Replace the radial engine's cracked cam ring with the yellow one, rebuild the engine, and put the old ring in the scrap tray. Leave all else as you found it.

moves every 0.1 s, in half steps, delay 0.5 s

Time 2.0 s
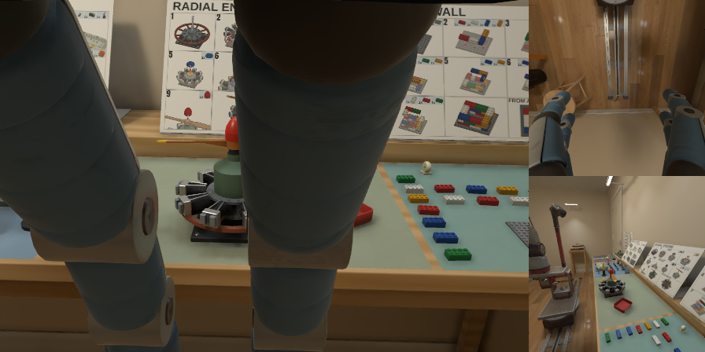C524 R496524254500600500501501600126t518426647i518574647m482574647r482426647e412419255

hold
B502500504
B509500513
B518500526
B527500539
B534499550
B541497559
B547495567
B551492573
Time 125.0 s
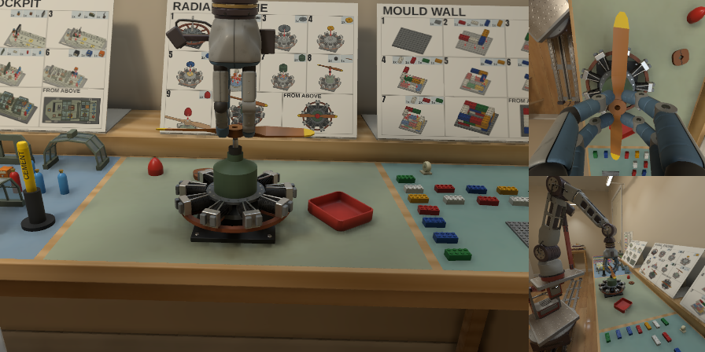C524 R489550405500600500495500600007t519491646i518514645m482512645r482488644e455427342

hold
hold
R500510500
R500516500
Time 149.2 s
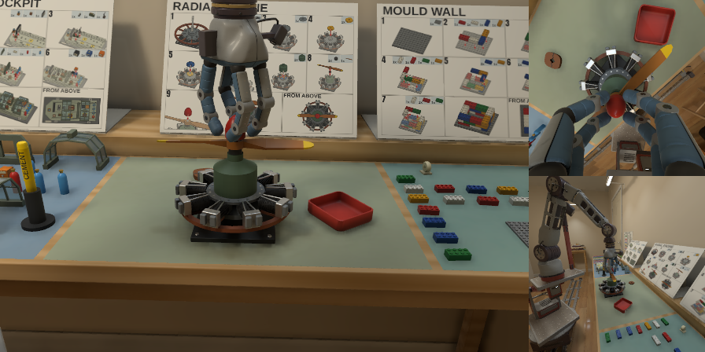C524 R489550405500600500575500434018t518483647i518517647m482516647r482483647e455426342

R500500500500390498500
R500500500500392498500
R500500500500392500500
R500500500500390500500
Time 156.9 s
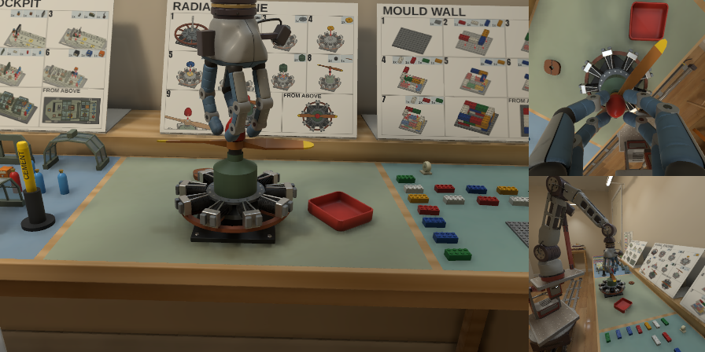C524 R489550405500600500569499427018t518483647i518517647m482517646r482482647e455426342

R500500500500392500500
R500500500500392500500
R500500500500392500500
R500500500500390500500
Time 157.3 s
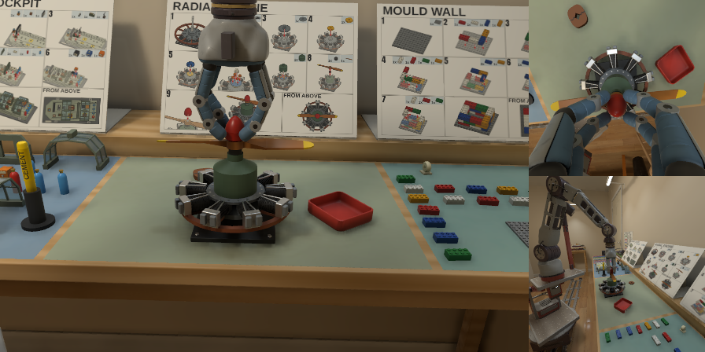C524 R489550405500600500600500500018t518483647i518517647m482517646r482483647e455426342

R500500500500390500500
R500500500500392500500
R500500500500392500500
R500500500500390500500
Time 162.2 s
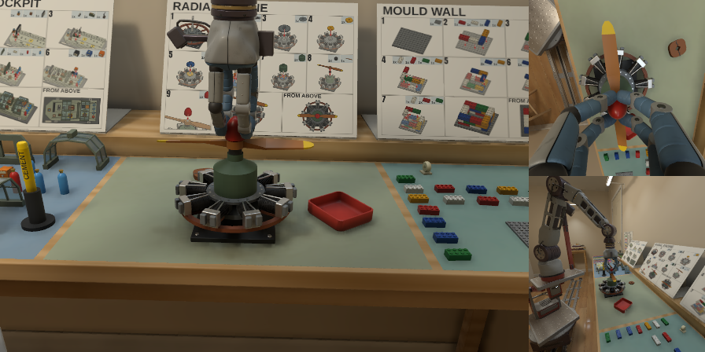C524 R489550405500600501520500598000t519494644i518507644m482509645r482492645e455427342

R500498498500610502500
R500498496500610500500
R500498496500610500500
R500498496500610500500
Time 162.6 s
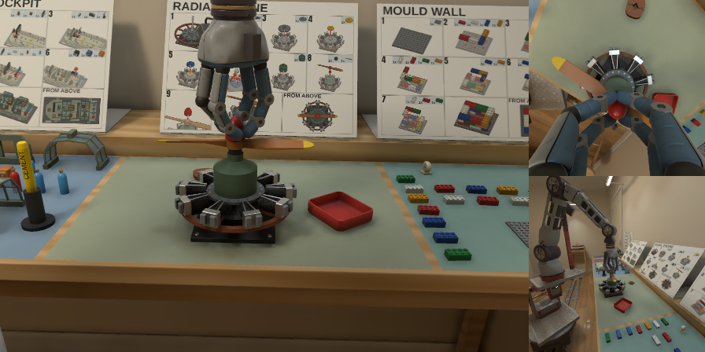C524 R489550405500600500585500552000t519494644i518507644m482509645r482492645e455427342

R500498496500610502500
R500498498500610502500
R500498498498610500500
R500498498498608500500
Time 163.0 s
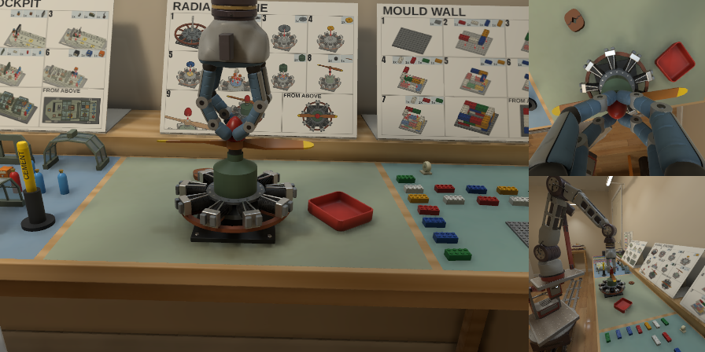C524 R489550405500600500596500474000t519494644i518507644m482508644r482492645e455427342

R500498498500608500500
R500498498500586500500
R500498498500542500500
R500498498500512500500
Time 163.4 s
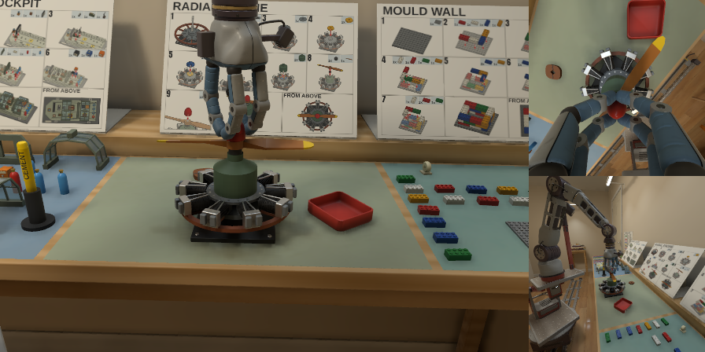C524 R489550405500600500546500411000t519493644i518506644m482508644r482492645e455427342

hold
hold
R500498498500498500500t500505498i500493496m500492496r500510495
Rt500495501i500503500m500502500r500499499
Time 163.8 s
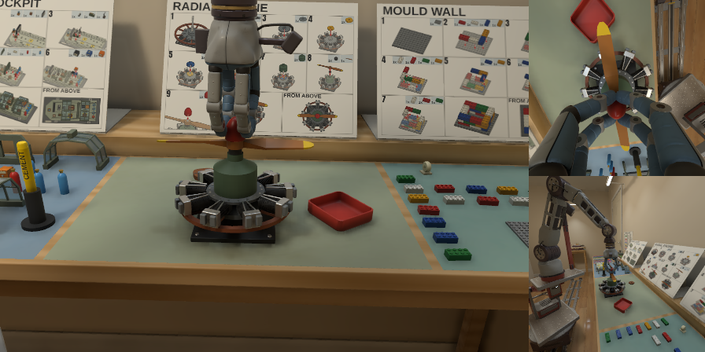C524 R489550405500600500481500402000t519493644i518506644m482508644r482491645e455427342

R500498498500496500500t500485502i500515502m500514502r500487501
R500498498500486500500t499482502i500520503m500518502r500484501
R500498500500450500500t499483501i500520502m500518502r500483501
R500500502500414500500t500493501i500510501m500509501r500491501
R500500502500396500500t500499500i500503500m500503500r500497500
R500500500500392500500
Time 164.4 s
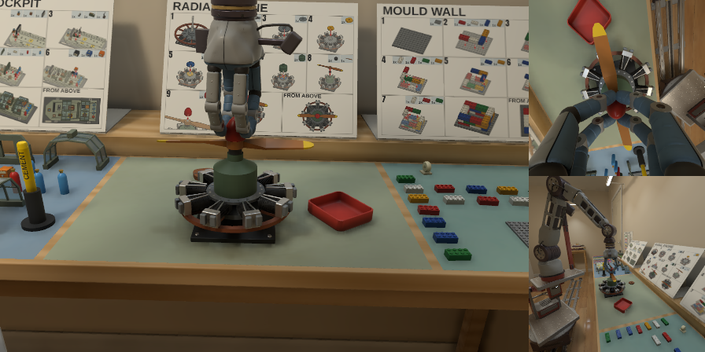C524 R489550405500600500479500402000t519492645i518506644m482508644r482490645e455427342

R500500500500392500500
R500500500500392498500
R500500500500392498500
R500500500500394500500
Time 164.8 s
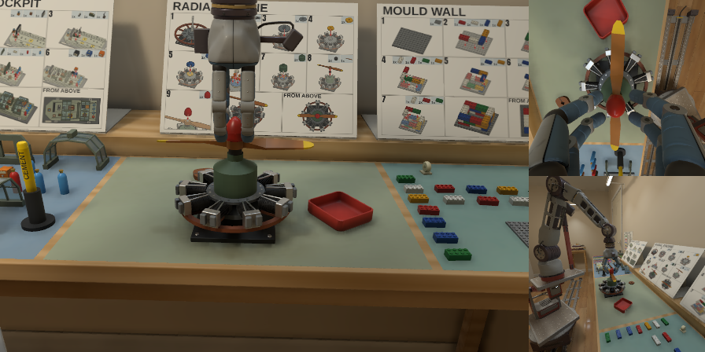C524 R489550405500600500514500401038t518473646i518527646m482526647r482474647e455427342

R500500500500394500500
R500500500500392500500
R500500500500392500500
R500500500500392500500
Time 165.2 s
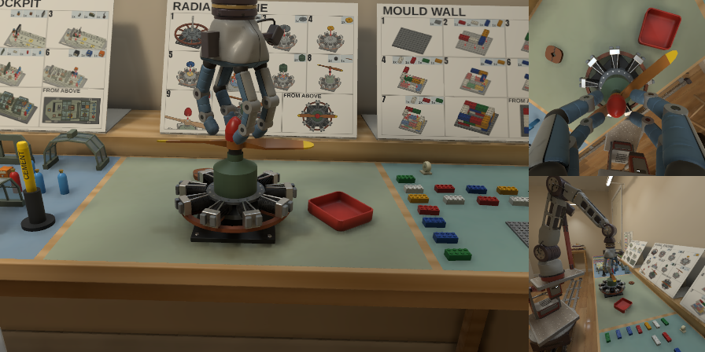C524 R489550405500600500581500441037t518474646i518527646m482526646r482474647e455427342

R498500500500392500500
R494500502500392500500
R492500503500394500500
R490500499500394500500
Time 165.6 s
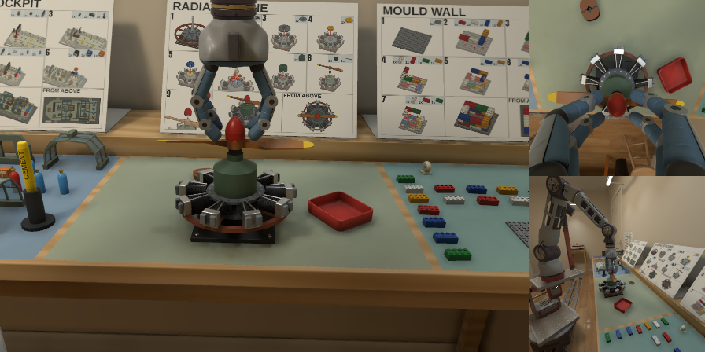C524 R489550405500600500598500518037t518474646i518527646m482526646r482474646e455427342

R492502495500392500500
R493502492500392500500
R495500488500392500500
R497500486500392500500
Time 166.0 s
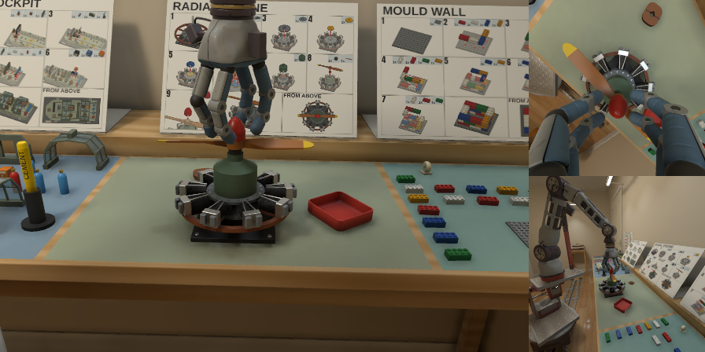C524 R488550405500600500555500583037t518474646i518527646m482526646r482474647e455427342

R503500486500392500500
R507500485500392498500
R511500487500394498500
R512500493500400500500
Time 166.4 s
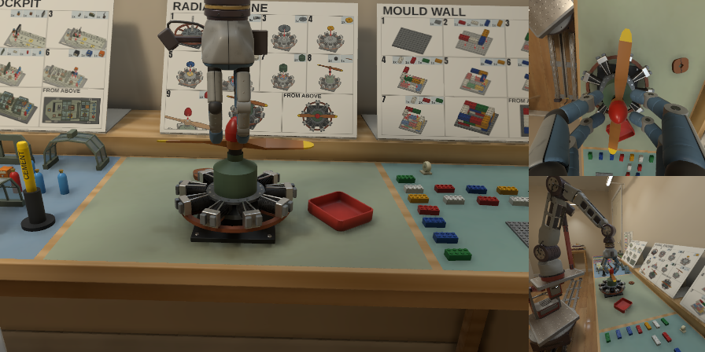C524 R487550404500600500479500598037t518474646i518527646m482526646r482474646e454426341

R508500497500436500500
hold
hold
R500500500500500500500
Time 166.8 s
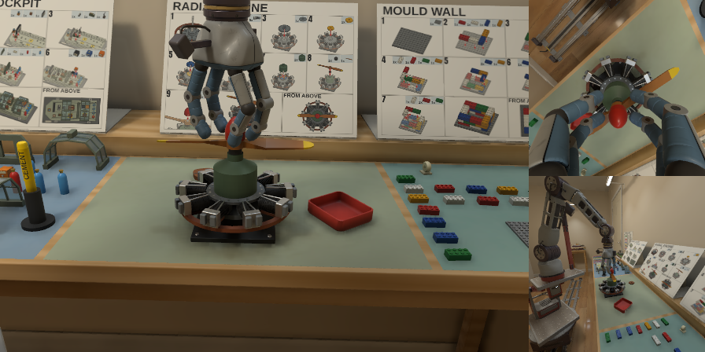C524 R487550401500600500415500552037t518474646i518527646m482526646r482474646e454425339

hold
hold
Rt500501500i500499500m500499500r500502500
R500500500500502500500t500505500i500495500m500495500r500505500
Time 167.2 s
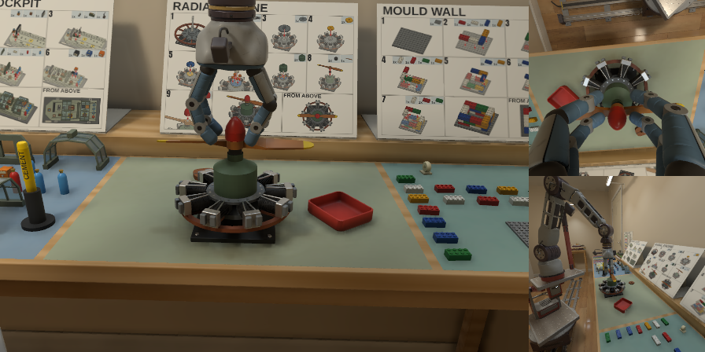C524 R489550400500600500400500507037t518474646i518527646m482526646r482474646e454425339

Rt500508500i500492500m500492500r500508500
R500500500500502500500t500510500i500489500m500489500r500510500
R500500500500504500500t500502499i500497499m500497499r500503499
R500500500500504500500t500508496i500486494m500484493r500516493
R500502500500506500500t500517491i500474486m500470485r500530485
R498500502500516500500t500524487i500466480m500460477r500540477
R492500503500544500500t500516491i500477486
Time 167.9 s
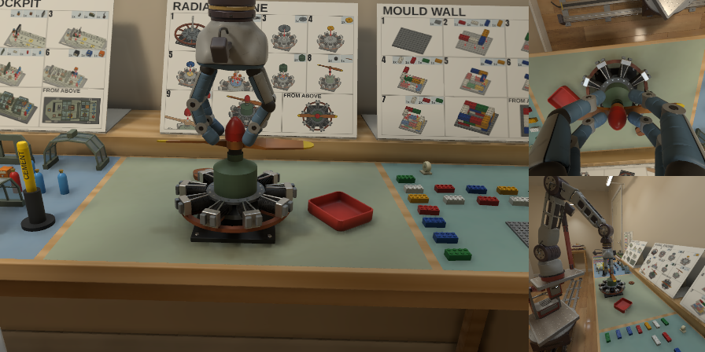C524 R489550400500600500400500508028t518478646i518523646m482522646r482478647e454425339

R488500505500574500500t500508496i500489494m500468484r500531484
R489500509500594500500t500501499i500498499m500477490r500522490
R489500511500604500500t500495502i500508504m500486496r500513496
R491500515500608500500t500488504i500517506m500496499r500502499
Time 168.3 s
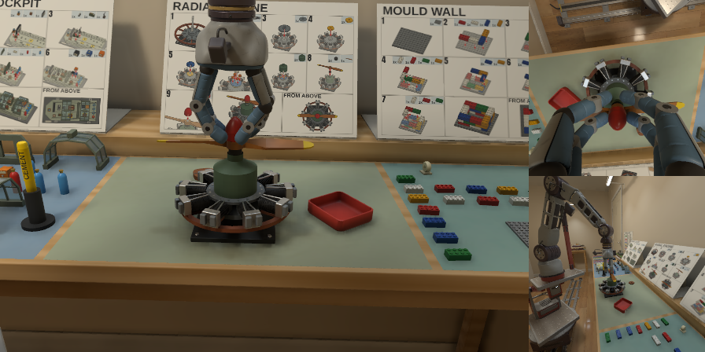C524 R488550400500600500401500511000t518490642i518507641m482520646r482481646e454425339

R493500517500610502500m500497500r500501500
R495500516500610502500t500503499i500496498m500481493r500517494
R497500516500608500500t500519491i500475487m500466483r500532484
R501500516500608500500t500524487i500467480m500459476r500539477
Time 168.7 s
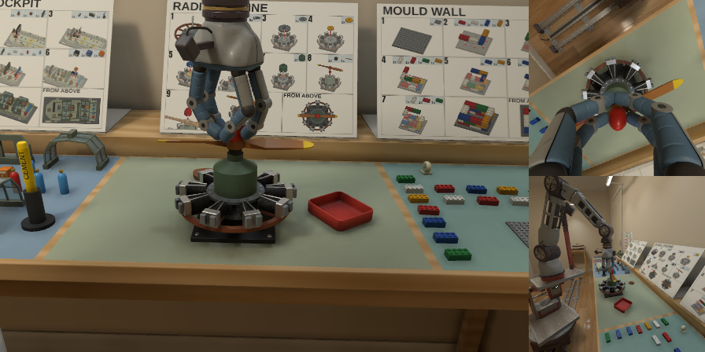C524 R486550401500600500417500556000t518492641i518503639m482520646r482481646e454425339

R505500516500608500500t500516491i500478487m500460477r500538478
R509500513500608500500t500507497i500490495m500467484r500530485
R513500511500608500500t500501500i500499500m500476490r500521491
R515500509500610500500t500494502i500508504m500486495r500512496
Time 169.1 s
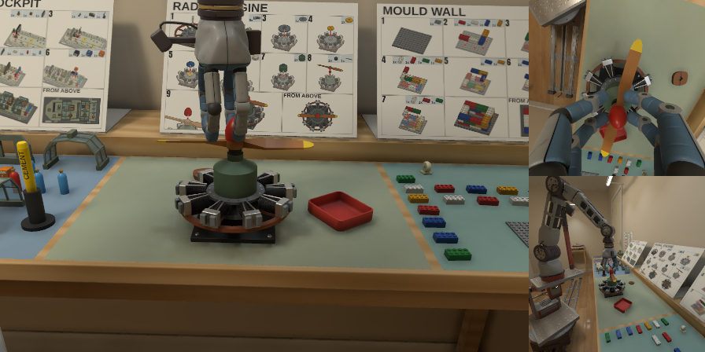C524 R484550404500600500484500599017t518483645i518516644m482522647r482481646e453426341

R516500505500610500500t500487504i500517506m500496499r500502499
R516500501500608500500i500516506m500497499r500501500
R516502501500608500500t500503499i500496498m500482493r500517493
R516502499502608500500t500519491i500474487m500467484r500533484
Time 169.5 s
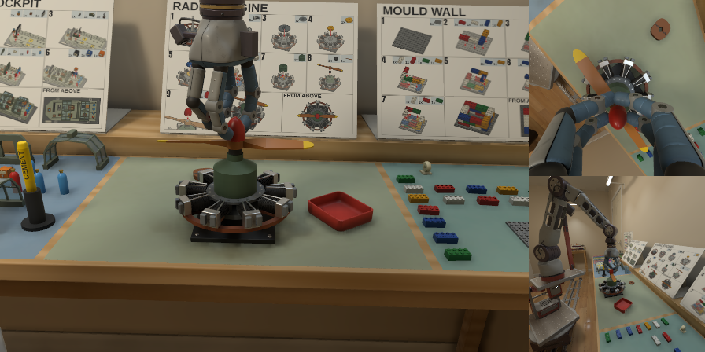C524 R485550408500600500560500580000t518492641i518503639m482520646r482482645e454427343

R516500497502608500500t500525488i500467480m500461478r500539478
R516500495500610500500t500516492i500478487
R516500493500610500500t500507497i500490495m500470485r500531485
R516500495502610500500t500500499i500499500m500480492r500522491
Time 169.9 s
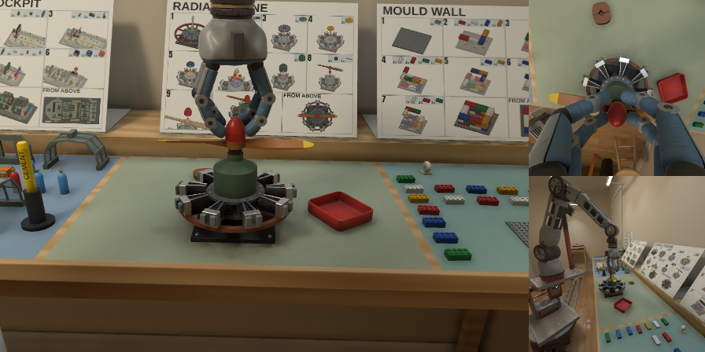C524 R489550409500600500599500512019t518481645i518516644m482521646r482479646e456428344

R516500495502610498500t500493503i500508504m500491498r500512496
R518500493502610498500t500487505i500517507m500502502r500501500
R515502491502602498500i500517506m500503501r500500501
R509504491500566498500t500504498i500496498m500485494r500517494
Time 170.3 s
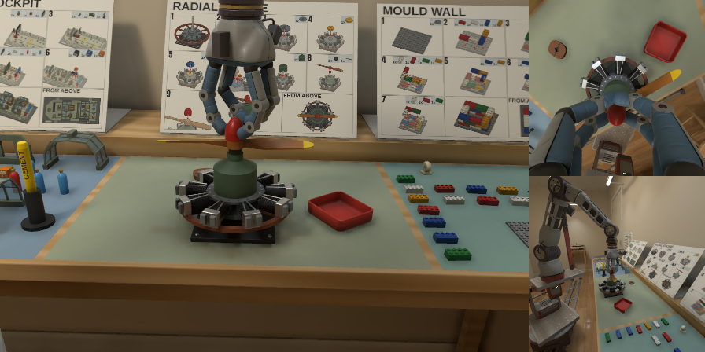C524 R491550407500600499578500437000t518493640i518503638m482517644r482481645e457428344

Rt500520491i500474486m500469485r500533484
Rt500525487i500466480m500462478r500540477
Rt500516492i500478487m500463479
Rt500507496i500490495m500470485r500532484
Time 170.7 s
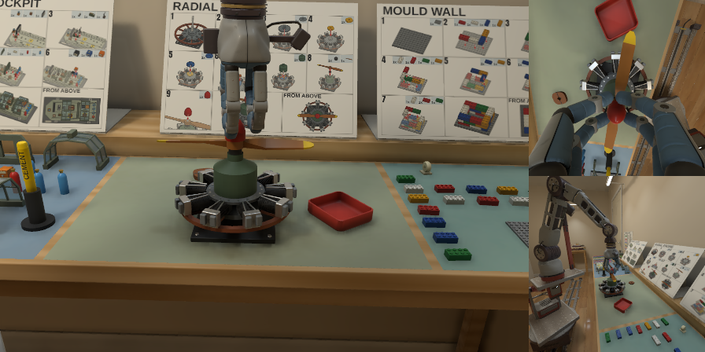C524 R492550405499600500508500400008t518486643i518510642m482518645r482481645e457427342

Rt500500499i500499500m500479491r500523490
R502502498500500500500t500493502i500508504m500488496r500514495
Rt500487504i500517506m500498500r500504499
Rt500491504i500514505m500496499r500506498
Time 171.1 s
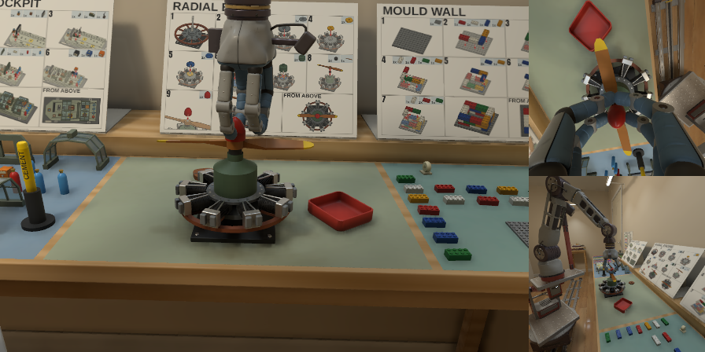C524 R493550404500600500479500402000t518493640i518503638m482518645r482480646e457427342

Rt500507498i500492496m500480492r500523491
Rt500522490i500472484m500465482r500537481
Rt500522488i500470482m500463479r500539478
R500500500t500504497i500491495m500475488r500527487
Rt500486504i500515506m500498499r500505498
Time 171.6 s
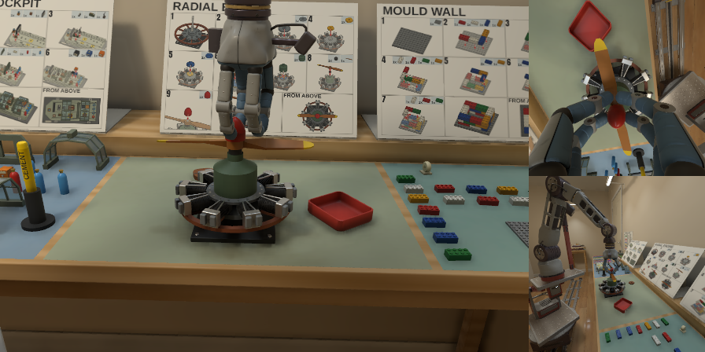C524 R493550404500600500479500402008t518486643i518510642m482519645r482479646e457427342

Rt500474506i500530509m500513502r500489501
Ri500530508m500515501r500487501
Rm500516502r500487501
R500498500t500496501m500506501r500494501
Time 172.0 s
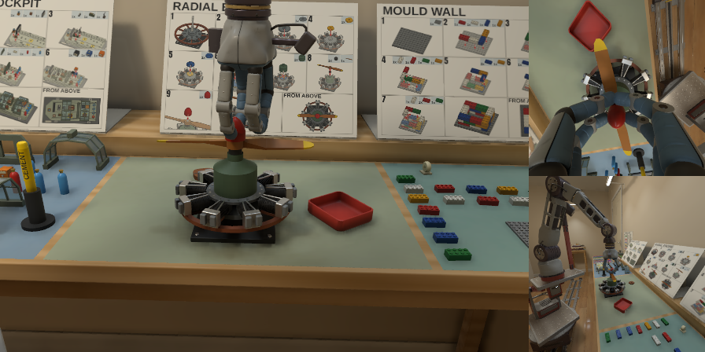C524 R493550404500600500479500402000t518493640i518503638m482518645r482480645e457427342

R500494500i500502500m500501500r500499500
R500488500
R500476500t500501500
R498462502500496500500r500501500
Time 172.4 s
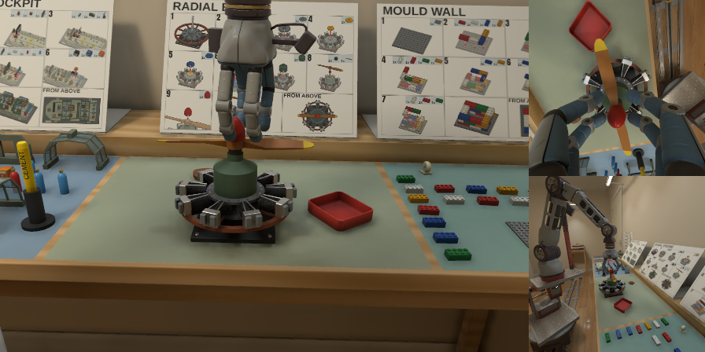C524 R493550404500600500479500402039t518470646i518526646m482527646r482473646e457427342

R495444508500486500500t500501500i500499500
R490440523500472500500t500501500
R478466550500458500500
R465502573500448500500
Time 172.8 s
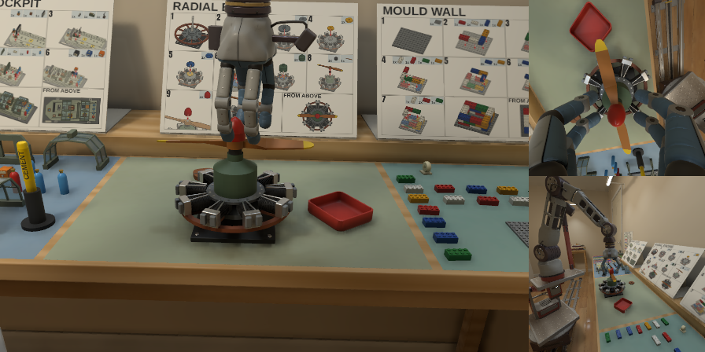C524 R493549404500600500479500402051t518466647i518533646m482533647r482467647e457427341

R458530583500440500500
R458542583500438500500
R460554583500438500500
R462558579502438500500
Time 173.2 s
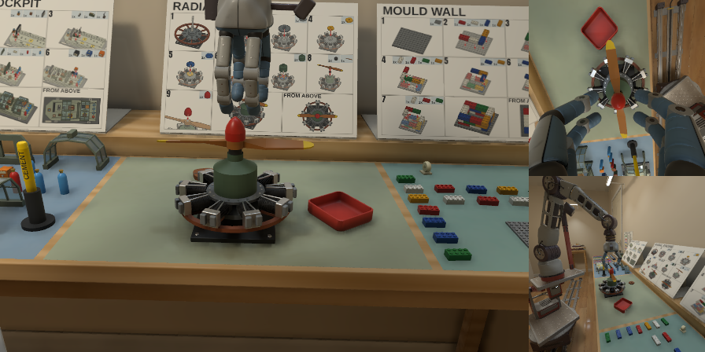C524 R492538406500600500490500401049t518467647i518533646m482532647r482468647e454424337

R464562577502440500500
R463564573502440500500
R467568569502440500500
R470564560502446500500
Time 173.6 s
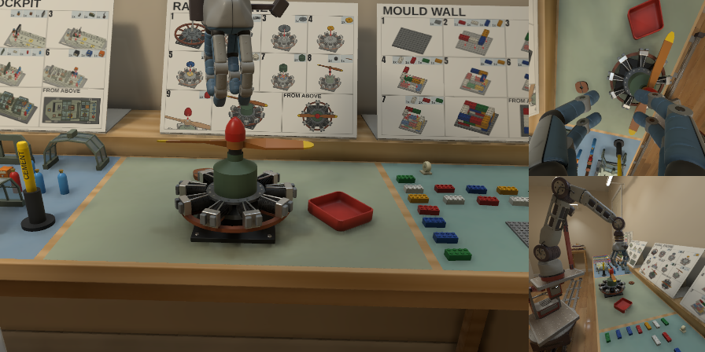C524 R484542423500600500532500405049t518468647i518532646m482532647r482468647e453430349

R479552542500460500500
R488536523500472500500
R497518510
hold
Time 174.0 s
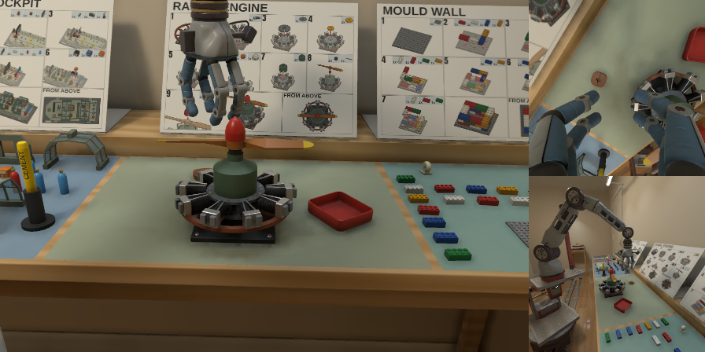C524 R476555440500600500571500430049t518468647i518532646m482532647r482468647e453441365

R500500500502500500500
hold
hold
R498514498
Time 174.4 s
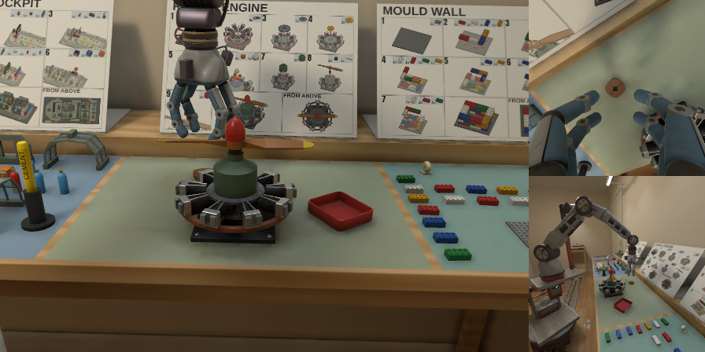C524 R472567450500600499590499456049t518468647i518532646m482532647r482468647e452450375

R498530498
R498550498
R498560500
R500564500
